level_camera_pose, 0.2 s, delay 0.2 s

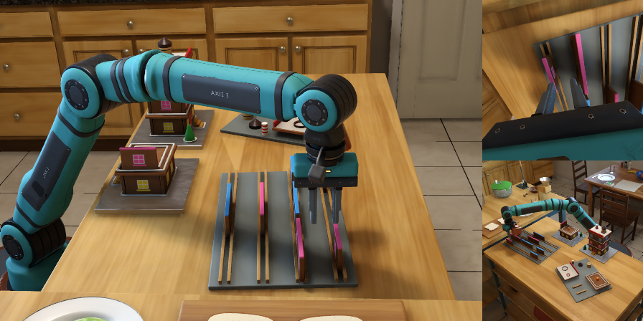R 123 636 1017, 0 100 1, -100 0 5, 29. Base. Camera 1597, -2 45 89, 100 5 0
R531659504500600501400500505029 B500500500

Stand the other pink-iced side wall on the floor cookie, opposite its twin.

R536662501500600500400500503029
